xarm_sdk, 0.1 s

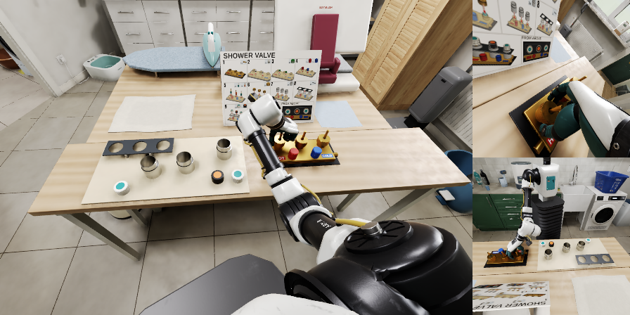R 472 -461 65, 0 0 -100, 0 -100 0, 52, tips 15 13 124, 24 80 125, 6 80 125, -10 41 64, -22 40 56. Base. Camera 82 -42 630, 54 -32 -78, -48 -88 2
arm.set_servo_cartesian([472.0, -461.3, 65.1, -180.0, 0.0, 0.2])
arm.set_gripper_position(464)
arm.move_thumb(14.8, 13.0, 124.1)
arm.move_index(23.8, 80.4, 125.4)
arm.move_middle(6.3, 80.4, 125.4)
arm.move_ring(-9.8, 40.5, 63.6)
arm.move_little(-22.0, 39.8, 55.9)
base.move(0.0, 0.0, 0.0)

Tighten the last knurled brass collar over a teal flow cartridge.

arm.set_servo_cartesian([471.5, -461.8, 65.4, -179.9, 0.0, 30.2])
arm.set_gripper_position(467)
arm.move_thumb(15.0, 12.3, 124.2)
arm.move_index(23.9, 81.2, 125.4)
arm.move_middle(6.5, 80.8, 125.4)
arm.move_ring(-9.8, 40.5, 64.7)
arm.move_little(-21.0, 39.8, 57.9)
base.move(-0.1, 0.1, 0.0)
